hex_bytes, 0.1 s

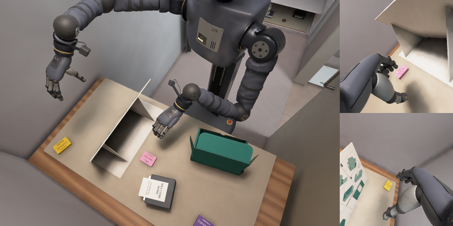R -414 582 423, -3 100 -4, -63 -5 -77, 94, tips 15 -7 124, 21 101 125, 4 101 126, -13 102 122, -27 99 105. L -84 816 354, -21 97 -15, 76 25 60, 68, tips 15 -5 125, 21 -88 125, 4 -88 125, -13 -89 122, -28 -91 109. Base. Camera 1782, -6 89 46, 100 7 0

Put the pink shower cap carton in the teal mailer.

800804802800800800074800800800800800800800800800800800800800800800800800800800800800497800800800800800800800800800800800800800800800888800800
